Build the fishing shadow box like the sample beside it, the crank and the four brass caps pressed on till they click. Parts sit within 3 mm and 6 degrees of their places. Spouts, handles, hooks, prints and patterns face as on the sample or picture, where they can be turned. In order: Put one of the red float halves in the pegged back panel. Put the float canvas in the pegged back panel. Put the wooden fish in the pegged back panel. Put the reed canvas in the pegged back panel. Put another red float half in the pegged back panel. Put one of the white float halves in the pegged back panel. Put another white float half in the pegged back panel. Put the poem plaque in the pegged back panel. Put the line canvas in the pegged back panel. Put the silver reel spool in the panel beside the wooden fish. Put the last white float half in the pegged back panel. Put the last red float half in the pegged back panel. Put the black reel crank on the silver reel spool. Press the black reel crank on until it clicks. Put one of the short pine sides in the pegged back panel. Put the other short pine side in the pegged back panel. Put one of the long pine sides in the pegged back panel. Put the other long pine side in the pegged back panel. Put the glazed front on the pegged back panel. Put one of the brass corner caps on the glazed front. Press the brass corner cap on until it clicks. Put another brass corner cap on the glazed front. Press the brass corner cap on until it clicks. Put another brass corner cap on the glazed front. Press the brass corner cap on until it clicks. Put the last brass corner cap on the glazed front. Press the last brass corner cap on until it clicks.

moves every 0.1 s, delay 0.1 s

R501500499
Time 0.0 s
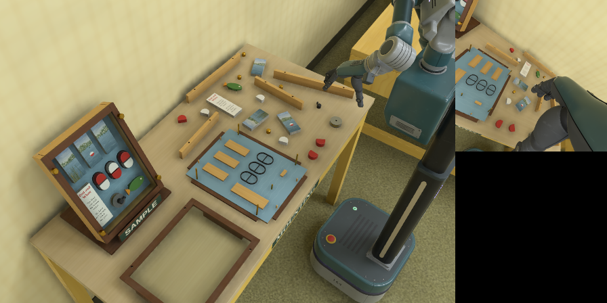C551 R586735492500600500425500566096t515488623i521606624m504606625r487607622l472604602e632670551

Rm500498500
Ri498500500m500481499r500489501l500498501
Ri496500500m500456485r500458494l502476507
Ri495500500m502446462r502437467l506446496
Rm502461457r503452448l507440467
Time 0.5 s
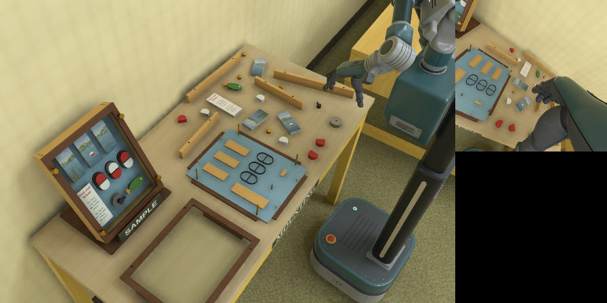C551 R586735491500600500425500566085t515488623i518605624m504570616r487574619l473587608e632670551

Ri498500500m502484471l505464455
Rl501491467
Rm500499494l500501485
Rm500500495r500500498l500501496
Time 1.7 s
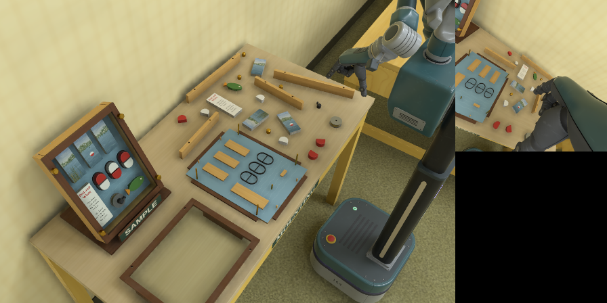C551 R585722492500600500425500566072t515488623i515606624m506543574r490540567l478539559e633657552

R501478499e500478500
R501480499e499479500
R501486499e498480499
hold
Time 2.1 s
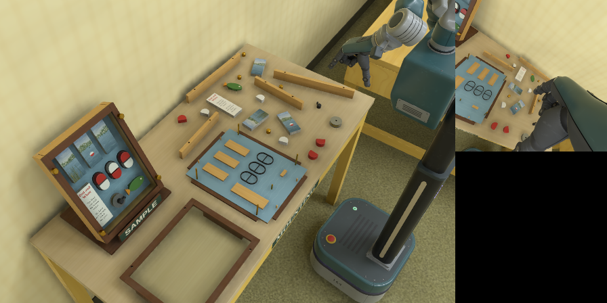C551 R586713491500600500425500566072t515488623i515606624m506543574r490540567l478539559e632648551

hold
hold
hold
hold
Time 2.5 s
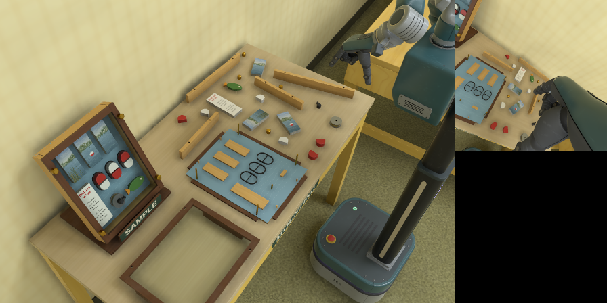C551 R586713491500600500425500566072t515488623i515606624m506543574r490540567l478539559e632648551

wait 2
R502501498498501499500
R504502496494503498500
R506504494490505496500e500501508
R508504492486506495500e501500511
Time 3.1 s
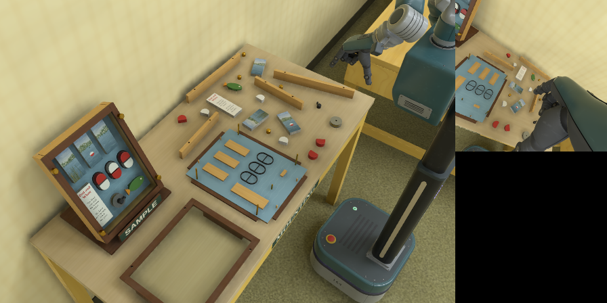C551 R586713490502600495426505567072t515488623i515606624m506543574r490540567l478539559e632648553

R510504489482508493500e501502514
R512503487478511491500e499504518
R513502484474515489500e499505521
R514498481471518487500e499506524
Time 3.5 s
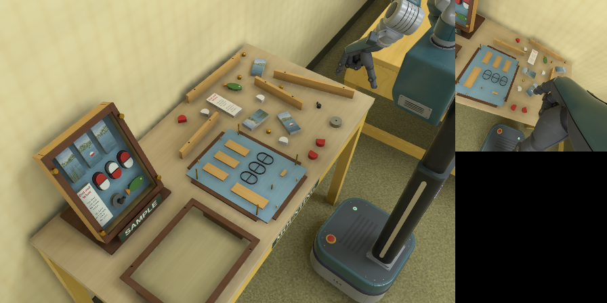C551 R590715485510594468437531571072t515488623i515606624m506543574r490540567l478539559e632649559

R514493479468521484500e499508526
R513486478466524481500e499510528
R511479478464528478500e500512530
R508473479463531474500e500514532
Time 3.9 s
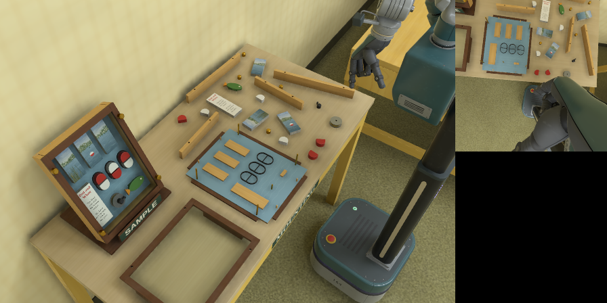C551 R595710475511568427470572563072t515488623i515606624m506543574r490540567l478539559e632653570

R502465482461534470500e501516534
R494458487460537465500e502519535
R486453495460539460500e503521536
R477451505460539455500e503524537
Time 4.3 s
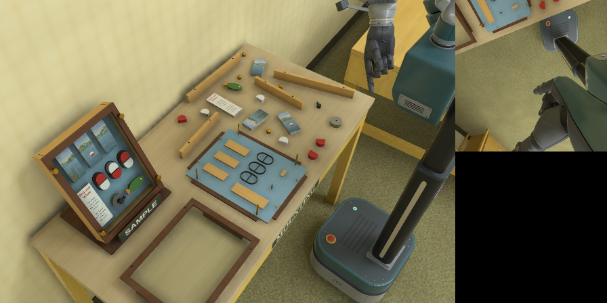C551 R594694468487520403528595516072t515488623i515606624m506543574r490540567l478539559e633659583

R468451516459540451500e505525537
R459456528459540447500e507528537
R452464540458539443500e508530536
R447475551457537440500e509532535
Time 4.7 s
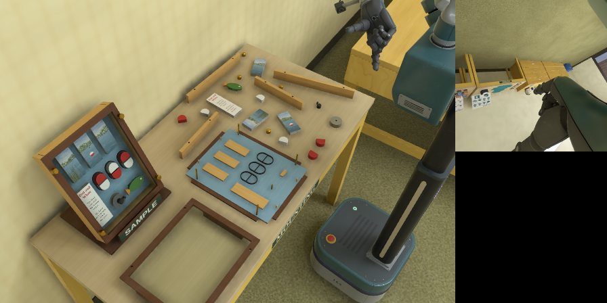C551 R578675477438495422569545443072t515488623i515606624m506543574r490540567l478539559e636669597

R445488560457535438500
R448502565457534438500
R455515563458533440500
R466523553463532445500
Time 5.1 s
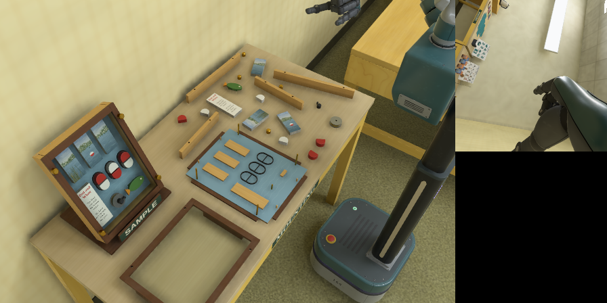C551 R556672503414525455529452417072t515488623i515606624m506543574r490540567l478539559e641680608

R479526538471529453500e509509510
R491525523480526460500e506499503
R501524514487524465500e504494499
R508525510491522469500e503490496
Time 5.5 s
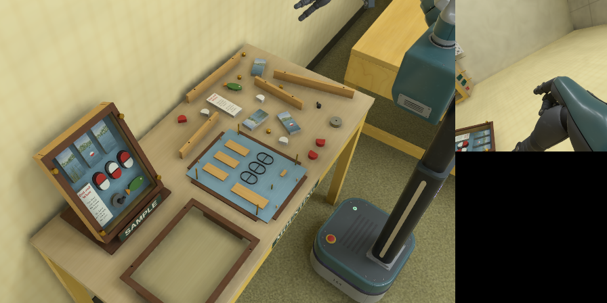C551 R549684519428563470460427445072t515488623i515606624m506543574r490540567l478539559e643681611

R514526510494521471500e503490496
R518527511496521473500e503489496
R522527511498520474500e503489495
R525526510499519476500e502490495
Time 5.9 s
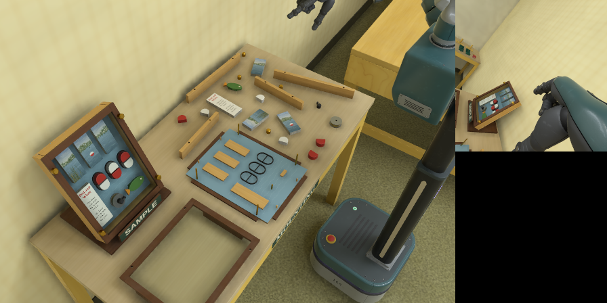C551 R556695524450585481421447468072t515488623i515606624m506543574r490540567l478539559e645677609

R527524510500518477500e502492495
R528522510502516479500e502492496
R528520510503515481500e501494496
R526516510504513484500e501494497
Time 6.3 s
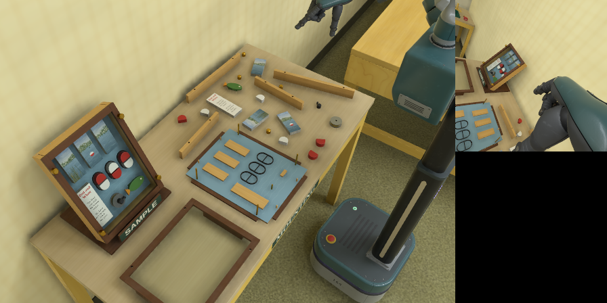C551 R568706529475596490404474490072t515488623i515606624m506543574r490540567l478539559e645674607

R525513509504512486500e501495497
R522510507504510488500e501495497
R519509506503509490500e500496497
R516506504503507492500e500497498
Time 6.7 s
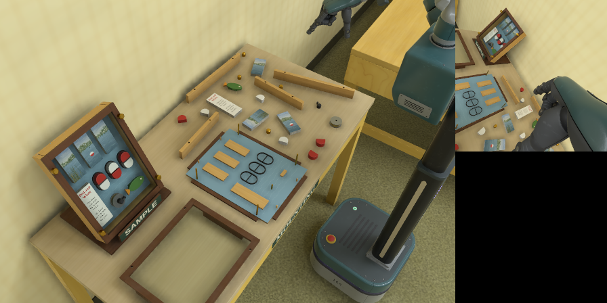C551 R578711533492600497400492505072t515488623i515606624m506543574r490540567l478539559e646672606

R512504503503505494500
R508503501502503496500
R504502500
hold
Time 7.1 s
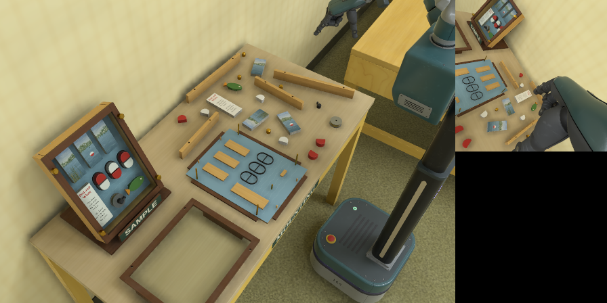C551 R583713535499600500401499511072t515488623i515606624m506543574r490540567l478539559e646672606

hold
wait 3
R500499497
R500499496
hold
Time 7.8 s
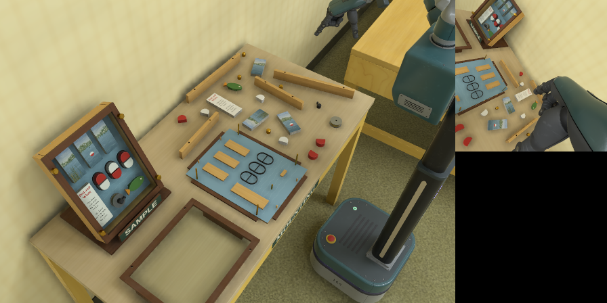C551 R583713535500600500401500511072t515488623i515606624m506543574r490540567l478539559e646671606

hold
hold
R507497494501500499500t500503501i500498501
R514497489t500508502i500492502
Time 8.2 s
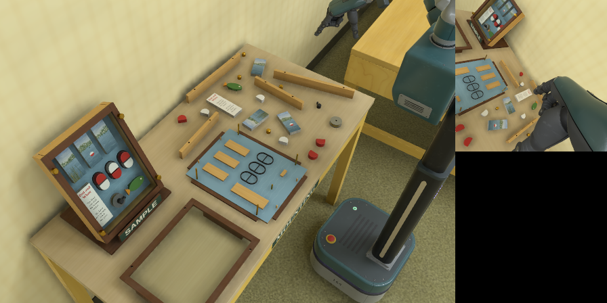C551 R584712534500600500401500511071t515488623i515605624m506543574r490540567l478539559e646671605

R515515487503500500500t500511501i500488501
R511538490504500500500t500512500i500489500
R506556494504500499500t500510500i500493499
R503562496504500499500t500510500i500492500
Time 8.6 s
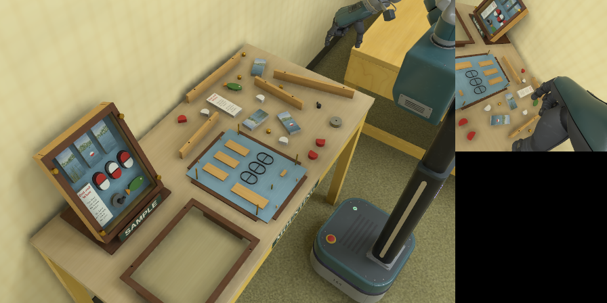C551 R588724531501600504401500511049t515503624i515590625m506543574r490540567l478539559e642672604

R502564496505500500500t500506500i500494500r500500499
R503563495506500500500t501526497i502474497m500500498r500500498l501500498e469515488
R503563495507500500500t500502500i500498500m500500501r500501500l501500500e466517485
R502563496507500499500t500507499i500494499m500500501r500501500e464522483
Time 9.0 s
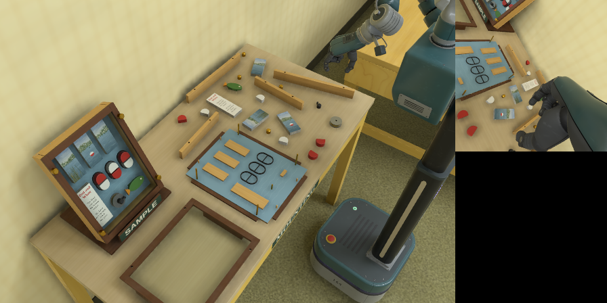C551 R589750530501599512401500511022t516521624i516572625m506543573r490540565l479539558e630678599

R501564497507500499500t500492501i499509501r500500501l500500501e461529480
R501564497506500499500e462533479
R501564497506500500500e464543482
R501563498506500500500e470566491
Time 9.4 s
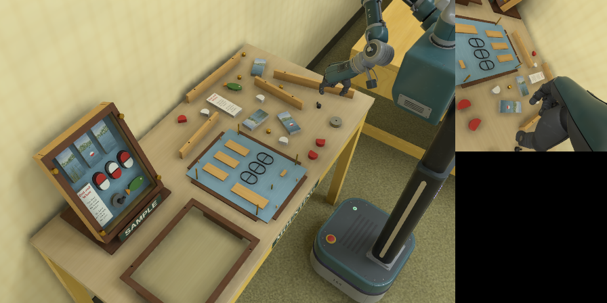C551 R590776530503598521401501511034t516513625i515581626m506543574r490540566l479539559e615692592

R500563498507500500500e478587499
R500563498506500500500
R501564498506500500500e505598502
R501562498506500500500e516595504
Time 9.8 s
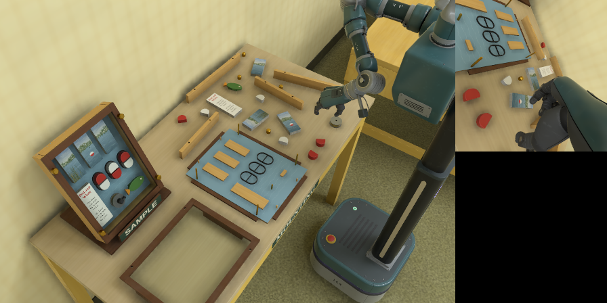C551 R589801530503596529401500511034t516513625i515581626m506543574r490540566l479539559e609725590

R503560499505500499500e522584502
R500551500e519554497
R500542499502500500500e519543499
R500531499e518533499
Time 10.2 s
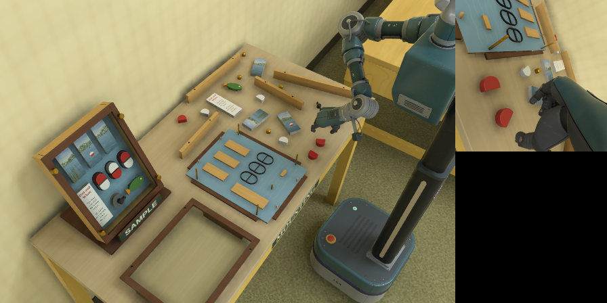C551 R590822530504594534401501511034t516513625i515581626m506543574r490540566l479539559e617752590

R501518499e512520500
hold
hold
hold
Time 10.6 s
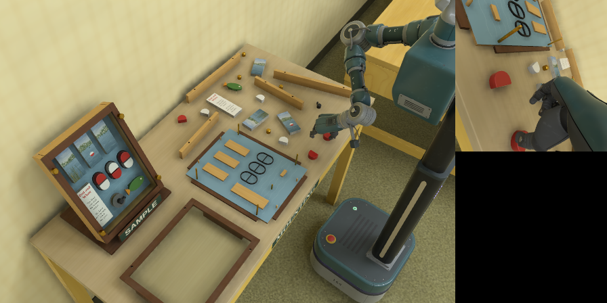C551 R591827530504594534401501511034t516513625i515581626m506543574r490540566l479539559e620757590

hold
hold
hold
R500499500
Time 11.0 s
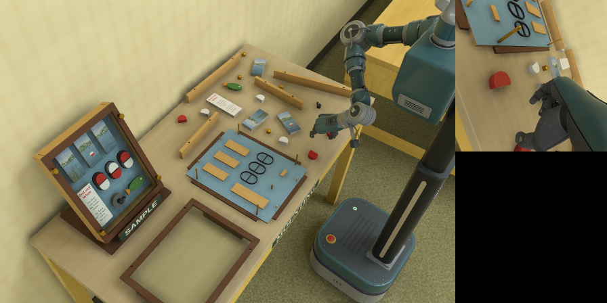C551 R590827530504594534401501511034t516513625i515581626m506543574r490540566l479539559e620757590

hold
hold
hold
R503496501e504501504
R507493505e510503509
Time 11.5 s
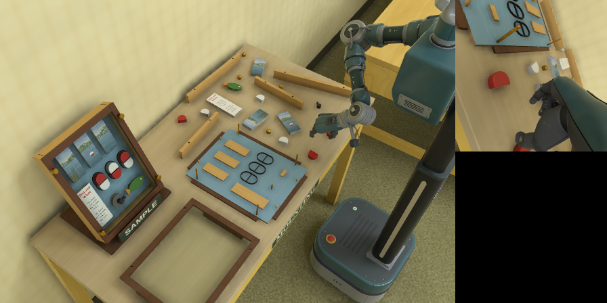C551 R590827530504594534401501511034t516513625i515581626m506543574r490540566l479539559e620757591

R515493512e522510517
R521496518e533515523
R524500520500499500500e541518524
R523503520e538512522
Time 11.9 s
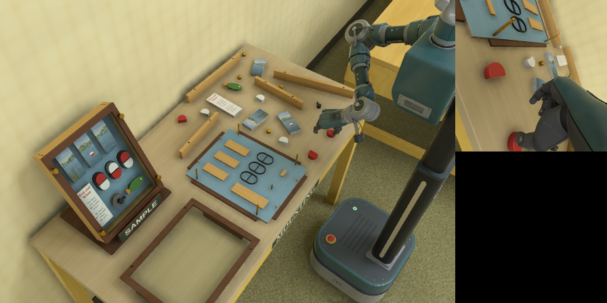C551 R596824535504594534401501511034t516513625i515581626m506543574r490540566l479539559e632762598

R517508514
R510510508
R503508502
R501503500
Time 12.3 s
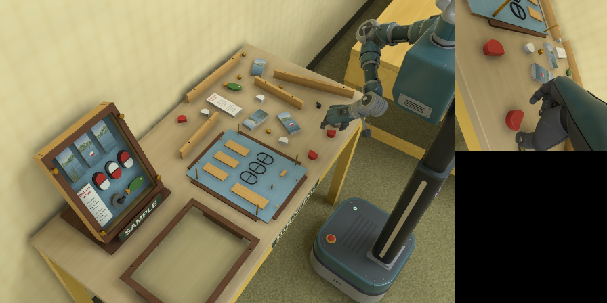C551 R603827541504594534400501510034t516513625i515581626m506543574r490540566l479539559e639764602

hold
hold
R500503499500499501500t500506500i500495500
R500507498500498501500
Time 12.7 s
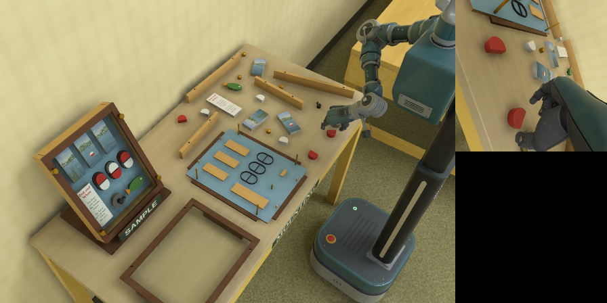C551 R603828541503594534400500509033t516514625i515580626m506543574r490540566l479539559e639764602

R500510498t500506500i500495500
R500510498t499505500i499494500
R500508499t499505499i499494499
R500506499t500505499i500493499
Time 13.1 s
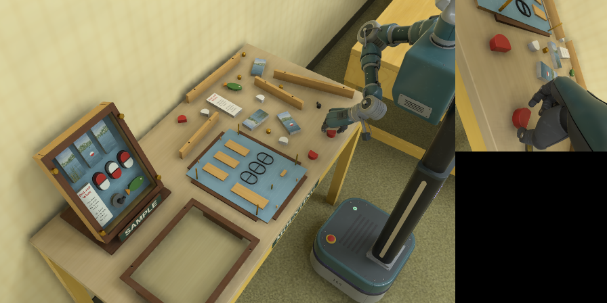C551 R603832541503594534400500508021t515521625i515573626m506543574r490540566l479539559e640765602

Rt500505500i500494500
R500502499t500502500i501497500
Rt500508498i501491498m500500498r500500498l500500499
Rt501514496i502485496m500500497r500500497l500500497
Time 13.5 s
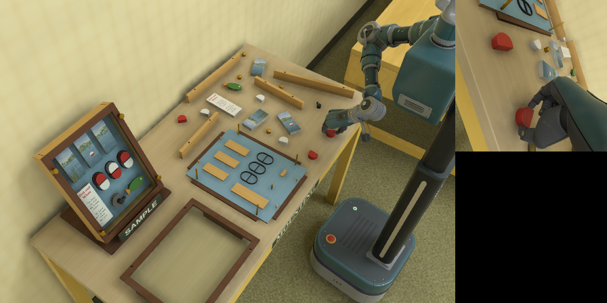C551 R603833541503594534400500508018t515523624i515570625m506543574r490540566l479539559e640766602

Rt501516496i502484496m500500497r500500497l501500497
Rt502518496i502483496m500500497r500500497
Rm500500497r500500497l501501498
R500495498m500500497r500500497l500500498
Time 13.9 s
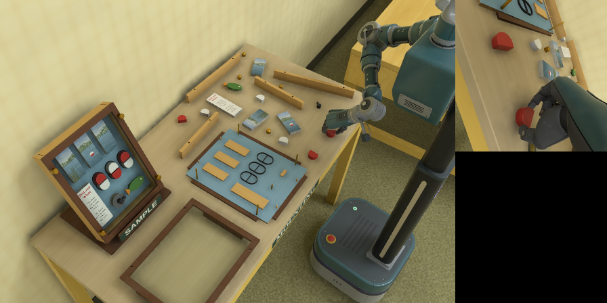C551 R603833541503594534400500508017t515524624i515569625m506543570r491540562l479540556e640766602

R500486498m500500497r500500497l500500498e495494502
R494476495500497500500m500500497r500500497l500500498e490488502
R484470489501493500500e482484499
R471471480501488500500m500500497r499501498l500501498e478486493
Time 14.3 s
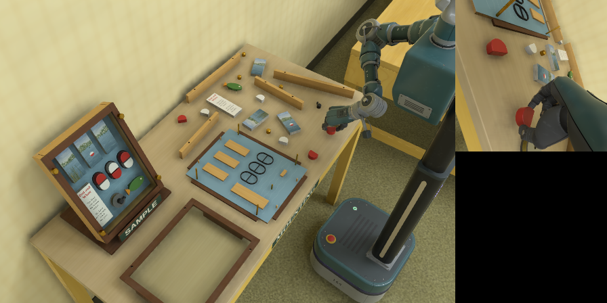C551 R600825539501594534400500504017t515524624i515570625m506543566r491540559l479540553e637762602

R458479471501484500500e478494487
R450488466501481500500
R447495464501478500500m500501499r500501499l500501499
R446498464501476501500e469482482
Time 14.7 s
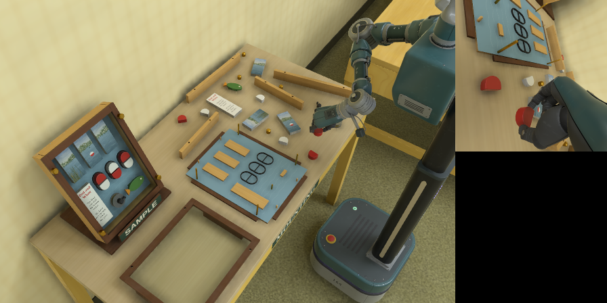C551 R581819527493593535402500479017t515524624i515570625m506544563r490541557l478541552e626759596

R445499464500474501500e470479482
R445500464500474501500m500501499r500502499e471479480
R445500464500475501500e480494478
R445500464500476501500e490513475
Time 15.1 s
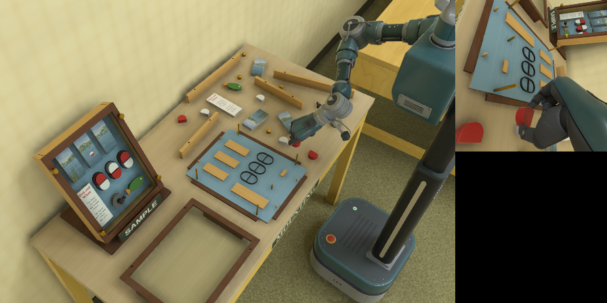C551 R558819513481593531415500447018t515524624i515570625m506545562r490543556l478542551e615752587

R446501465500477501500e496525470
R449503467500479501500e496527465
R453506470500483501500e496525461
R463511477500488501500e498523463
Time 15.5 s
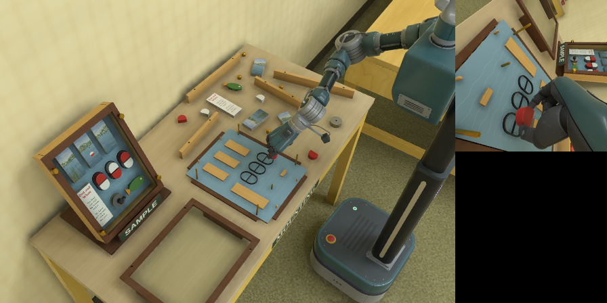C551 R537819500473593525433500425018t515524624i515570625m506545562r490543556l478542551e612761574

R476516485500493501500e503521470
R489516493e505517481
R497510497
R500503500
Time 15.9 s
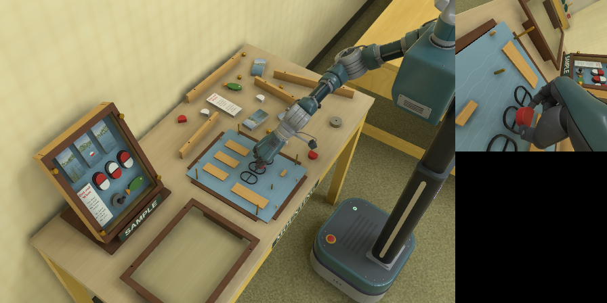C551 R530825496471593523438500421018t515524624i515570625m506545562r490543556l478542551e613767565

hold
hold
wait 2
R502500500
hold
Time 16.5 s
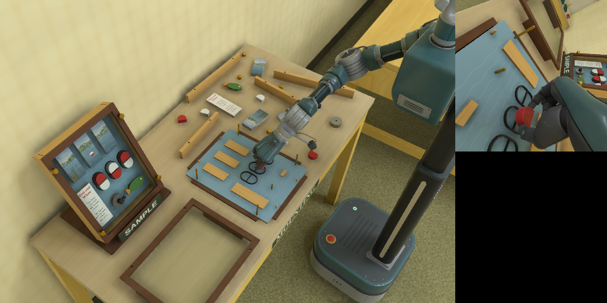C551 R530825496470593523438500421018t515524624i515570625m506545562r490543556l478542551e613768565

hold
hold
R501501499500501501500
R502502499500502501500e505509496
R502506499501502501500e508512493
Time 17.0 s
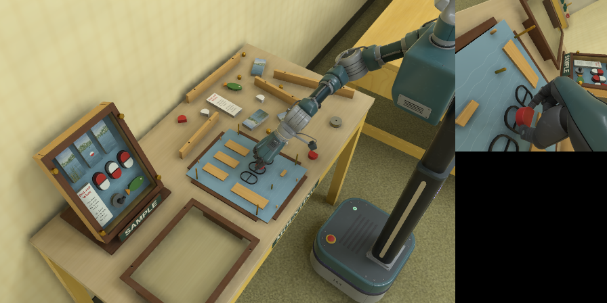C551 R530825496470592523437499422018t515524624i515570625m506545562r490543556l478542551e614769564

R501509500e507511493
R501511500e505508494
R501511500
R501509499
